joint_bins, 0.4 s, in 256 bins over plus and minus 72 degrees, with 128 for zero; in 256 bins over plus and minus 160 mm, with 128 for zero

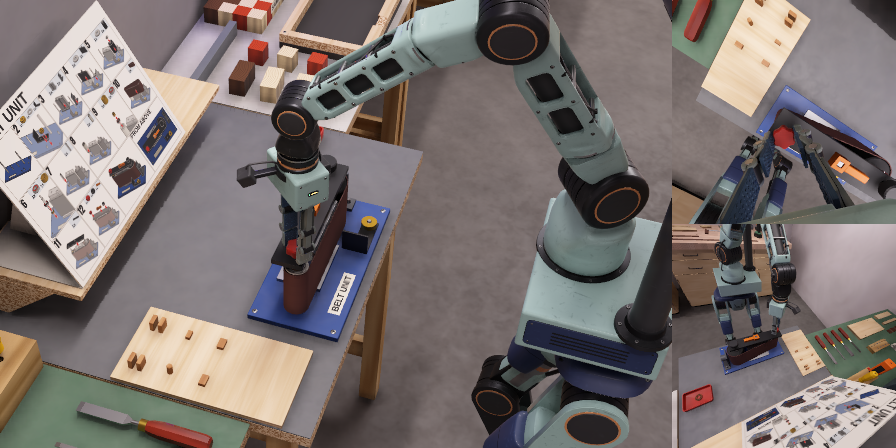R joints -32 27 -22 108 13 48 134, 479 107 163, 0 0 -100, 75 -66 0, 34. Torso joints 404. Base. Camera 96 1234 1400, 19 -68 -71, -95 -30 3

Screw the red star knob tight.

128 128 128 128 128 128 128 96 128 128 128 128
